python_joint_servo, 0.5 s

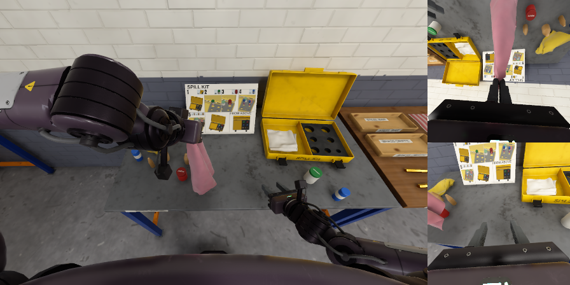R joints 21 79 -89 130 38 -32 57, 389 -223 197, 78 19 -60, 19 -98 -6, 50. L joints 106 41 -83 138 -84 -23 173, 442 58 463, 66 -23 -71, 27 96 -6, 3. Torso joints 942. Base. Head 0 52. Camera 130 -1 797, 62 0 -78, 0 -100 0
right.servo_j([0.358, 1.382, -1.560, 2.275, 0.656, -0.564, 0.999])
right.gripper.move(0.050)
left.servo_j([1.849, 0.716, -1.442, 2.413, -1.463, -0.393, 3.016])
left.gripper.move(0.003)
torso.move(0.942)
base.move(0.000, 0.000, 0.000)
head.move(0.000, 0.899)

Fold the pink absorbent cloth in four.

left.servo_j([1.849, 0.716, -1.442, 2.413, -1.464, -0.393, 3.016])
left.gripper.move(0.005)
